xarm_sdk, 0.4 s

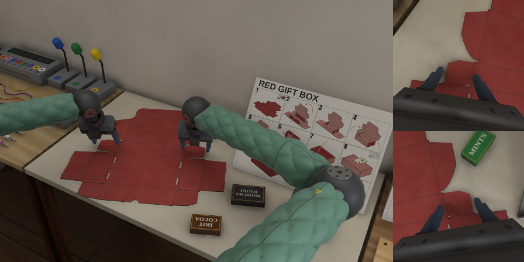R 936 -228 33, 34 6 -94, 1 -100 -6, 72. L 938 83 33, 34 -6 -94, -2 -100 6, 71. Base. Camera -173 -366 948, 79 10 -60, 12 -99 -1
right.set_servo_cartesian([936.2, -228.2, 33.5, -176.4, -20.1, -0.9])
right.set_gripper_position(557)
left.set_servo_cartesian([937.5, 83.1, 33.2, 176.5, -20.0, 0.2])
left.set_gripper_position(549)
base.move(0.0, 0.0, 0.0)

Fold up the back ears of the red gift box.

right.set_servo_cartesian([937.1, -219.4, 17.6, -175.9, -20.1, -1.8])
left.set_servo_cartesian([938.4, 73.5, 17.7, 175.9, -20.0, 1.2])
